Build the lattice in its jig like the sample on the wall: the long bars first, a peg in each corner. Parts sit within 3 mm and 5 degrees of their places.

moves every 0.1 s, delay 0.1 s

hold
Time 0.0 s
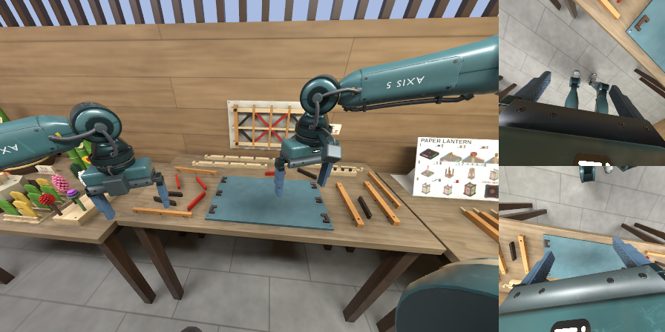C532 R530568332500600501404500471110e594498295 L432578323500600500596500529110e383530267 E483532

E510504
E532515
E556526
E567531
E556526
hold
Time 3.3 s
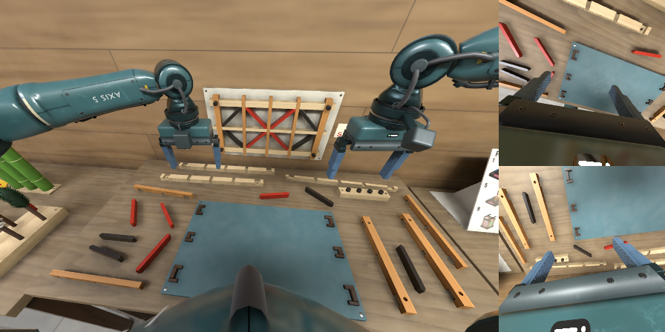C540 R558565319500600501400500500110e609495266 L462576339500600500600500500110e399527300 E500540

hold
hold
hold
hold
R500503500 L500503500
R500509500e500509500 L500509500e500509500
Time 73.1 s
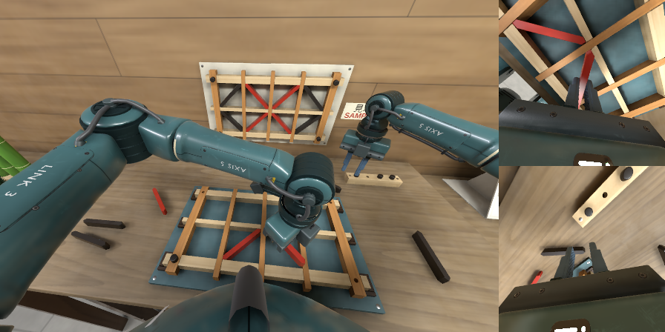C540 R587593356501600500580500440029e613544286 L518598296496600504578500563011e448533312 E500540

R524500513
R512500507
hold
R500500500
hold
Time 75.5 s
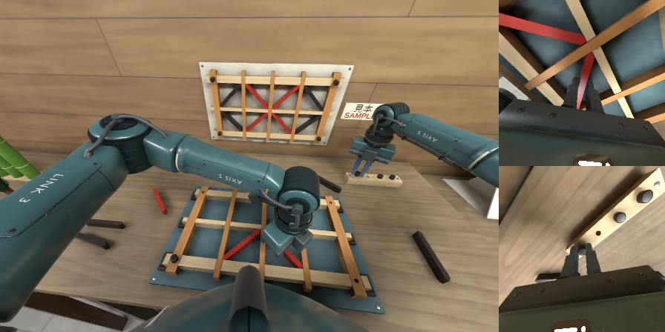C540 R595598360501600501581500441015e612546287 L518607296500600500578500563023e446539313 E500540

R460477494500495500500 L499494500
R447487492500493500500 L498482500
R444496491500494500500 L494472500500499500507
R443500491499494500500 L476473501500496500500
R443501491499494501500 L457481503500493500500
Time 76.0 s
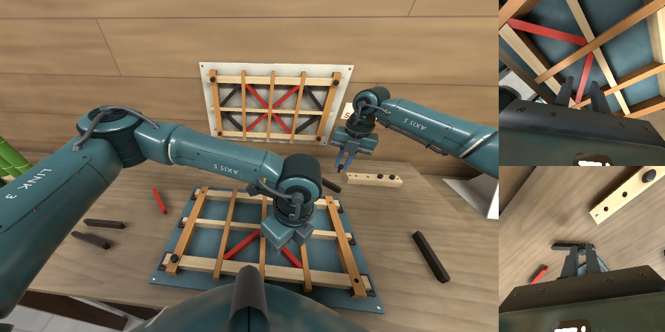C540 R570592357501600501586500449015e607544292 L514598296500600500577500564032e441534313 E500540

R441500491500493501500 L445490504500492500500
R443500491500493500500 L443497503499492500500
R443500491500494500500 L442500503499492501500
R443500491500494500500 L442501503500492501500e440497479
R444500491500494500500 L443500503500493501500
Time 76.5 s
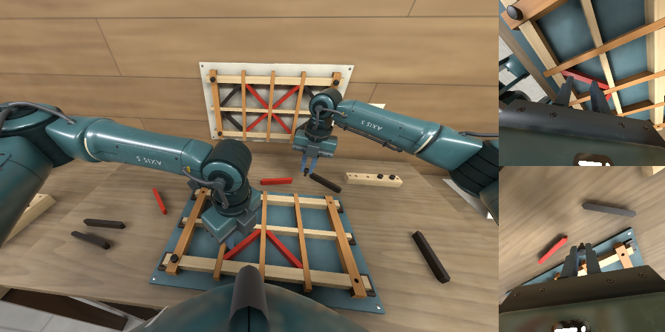C540 R540592352501600501592500460015e594544302 L485595298501600500566500575032e410533306 E500540

R444500491500494501500 L443500503500493500500
R443500492500494501500 L443500503500492500500
R443500492500494500500 L443500503500492501500
R443500491500494500500 L443500503499492501500
R443500491500494500500 L443500504499492500500
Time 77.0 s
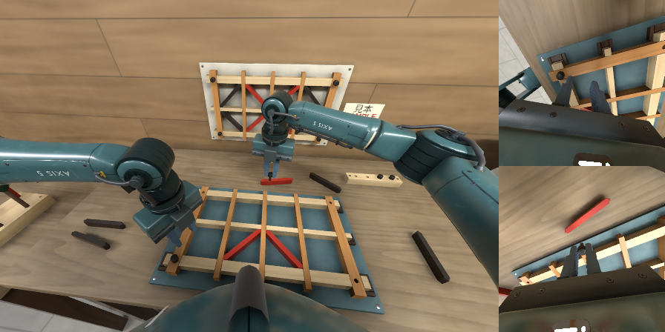C540 R509592348500600501595500470015e574545310 L455595300500600500555500583032e381535285 E500540

R444500491501493501500 L444500503500492500500e463504444
R444500491501493501500 L444499503500492501500
R444500492500494500500 L444499503500493501500
R443500492500494500500 L443500504500493500500
R445500491500494501500 L443500504500492500500
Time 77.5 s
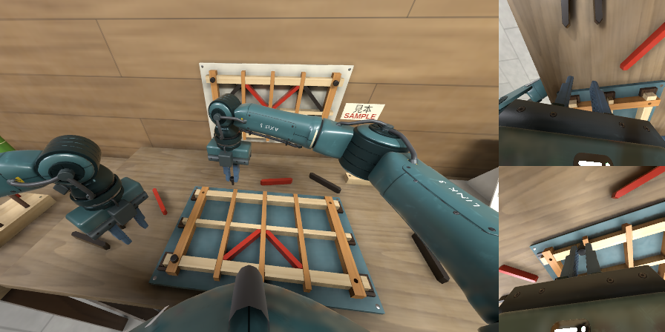C540 R480593344500600500598500481015e547543312 L425595302501600499543500590032e365539255 E500540

R449501492500495501500 L444500504500492501500
R461505494500496500500 L446500504500492501500
R475509496501497500500 L449500503500493501500
R489507498 L459499503500494500500
R497503500500499501500 L471499502500496500500
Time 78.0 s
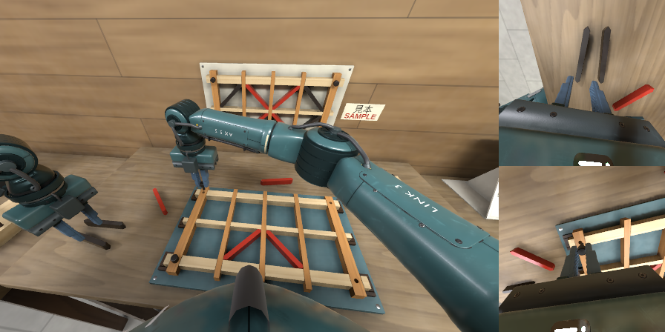C540 R462595341500600501599500488015e530544308 L398595304501600499531501595032e363541237 E500540

R500500501 L485500501
hold
hold
L500500500
L500502500
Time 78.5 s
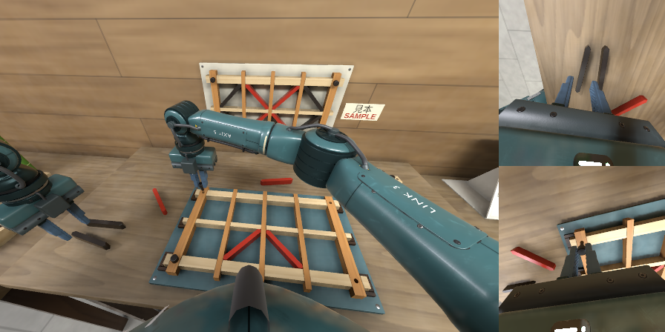C540 R462595341499600501599501489015e530544308 L394595304500600499530501596032e363541236 E500540

R500503499 L500511500
R500506499500501500500 L500521501
R500508500 L499528501
R500507500 L499528500
R500509500 L500523500
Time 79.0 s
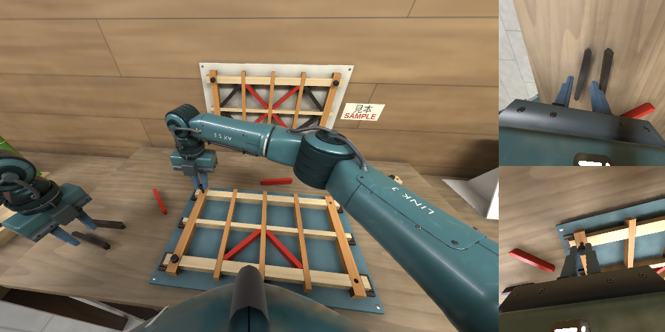C540 R462598341499600501599501488015e530545308 L393605304500600499530501595032e363542236 E500540

R500510500 L500516500501499500468
R500511500 L500509500
R500510500
R500507500
hold
